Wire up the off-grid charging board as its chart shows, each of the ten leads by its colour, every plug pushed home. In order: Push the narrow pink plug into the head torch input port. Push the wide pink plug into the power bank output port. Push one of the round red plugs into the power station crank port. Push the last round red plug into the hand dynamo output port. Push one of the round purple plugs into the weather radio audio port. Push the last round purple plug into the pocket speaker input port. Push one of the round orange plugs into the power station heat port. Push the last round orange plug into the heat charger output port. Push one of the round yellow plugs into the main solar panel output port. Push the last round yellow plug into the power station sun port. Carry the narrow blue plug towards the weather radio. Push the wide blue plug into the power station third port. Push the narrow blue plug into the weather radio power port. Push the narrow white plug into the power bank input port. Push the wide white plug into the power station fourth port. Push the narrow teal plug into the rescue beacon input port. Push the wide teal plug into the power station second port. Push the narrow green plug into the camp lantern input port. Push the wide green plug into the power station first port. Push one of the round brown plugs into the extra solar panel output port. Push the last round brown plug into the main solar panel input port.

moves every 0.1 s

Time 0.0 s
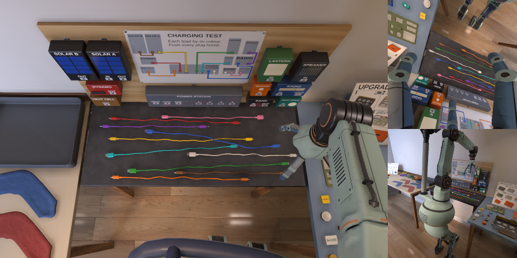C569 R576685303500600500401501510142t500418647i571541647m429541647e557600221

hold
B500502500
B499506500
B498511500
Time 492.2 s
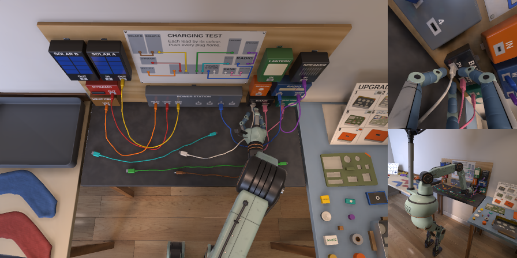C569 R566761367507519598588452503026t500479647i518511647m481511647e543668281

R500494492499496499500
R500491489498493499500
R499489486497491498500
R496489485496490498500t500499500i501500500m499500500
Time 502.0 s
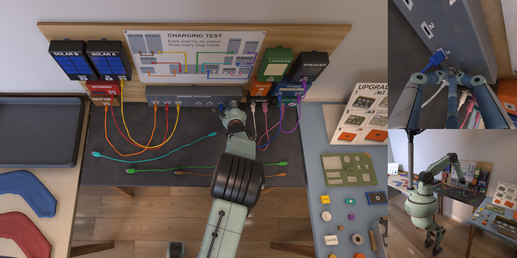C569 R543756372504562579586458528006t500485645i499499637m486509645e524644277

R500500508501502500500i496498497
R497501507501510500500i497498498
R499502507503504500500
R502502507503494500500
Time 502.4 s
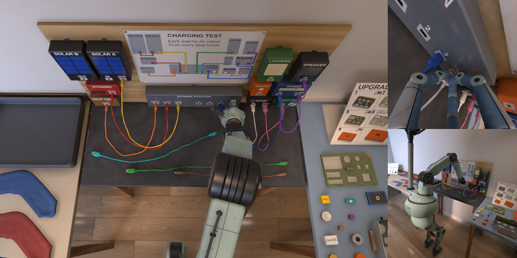C569 R543755373508561579587457524006t500485645i498499637m486509645e523645278

R502501507499496500500
R499499505495503500500
R499500505498503500500
R500501505502499500500
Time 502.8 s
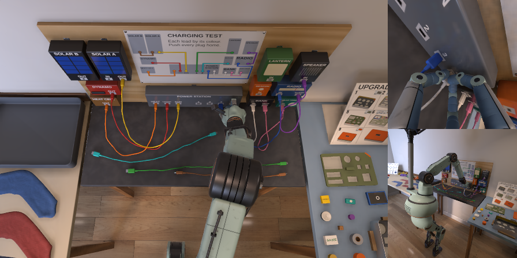C569 R543755373507563577587458526006t500485645i498499637m487509645e523645278

hold
hold
R500501502501500500500t500513494i498499499m516487490
R500501500t500504498i499500500m505495497
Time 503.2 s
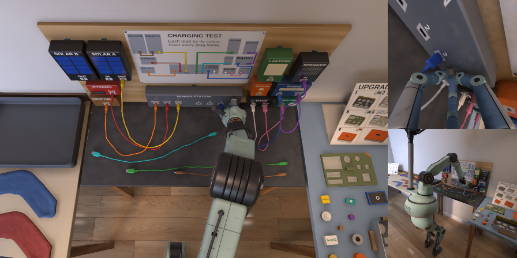C569 R543755373506562578587458527006t500485645i499499637m487509645e523645278

R500501500t500499500i501500500m499500500
R500501500t500497500i503501500m497501500
R500501499t500496500i504502500m497501500
R500501498
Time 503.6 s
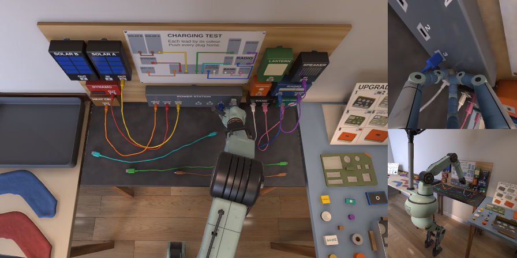C569 R543756373506561579587458526010t500482645i501500637m484511646e523645278

R500499496t500499500
R500497494i503502501
R500493490501504500500t500499500i510506505m499500500
R499489487501508500500t500498501i513508507m498500501
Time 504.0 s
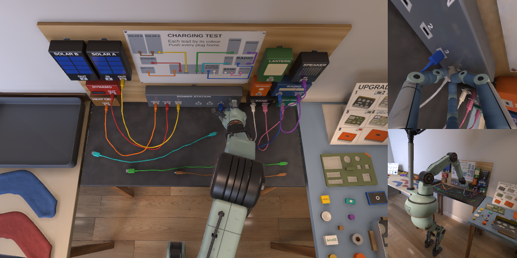C569 R543754370508561579587458524015t500480645i505503639m483511646e523642276

R498487482500510500500i512507507
R497488477500512500500i508505505
R495490467501514500500
R493493458501517500500m501499500
